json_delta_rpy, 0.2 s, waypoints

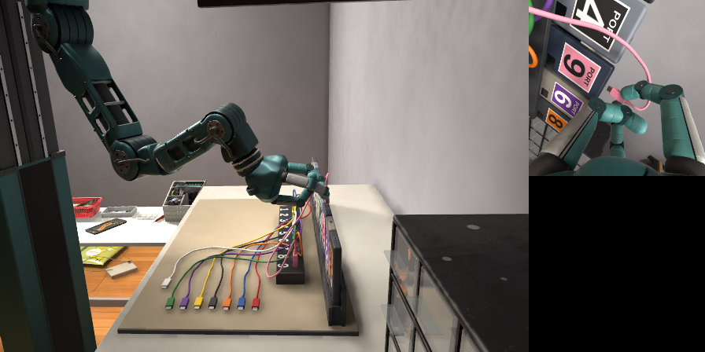R 688 -93 172, 91 18 -36, 36 6 93, 24, tips 0 30 106, 13 8 139, -14 8 139. Base. Camera 759 -858 436, -23 93 -27, 97 24 -3

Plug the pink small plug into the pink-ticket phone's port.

{"arm": {"position": {"x": 1.0, "y": 0.0, "z": -3.1}, "rotation": {"roll": -0.1, "pitch": 0.1, "yaw": 0.0}, "grip": 0.06, "thumb": {"thumb_x": 0.0, "thumb_y": -0.1, "thumb_z": 0.1}, "index": {"index_x": -6.8, "index_y": -3.6, "index_z": -4.4}, "middle": {"middle_x": 7.1, "middle_y": -4.1, "middle_z": -4.6}}, "base": {"forward": -0.1, "left": 0.0, "turn_left": 0.0}}
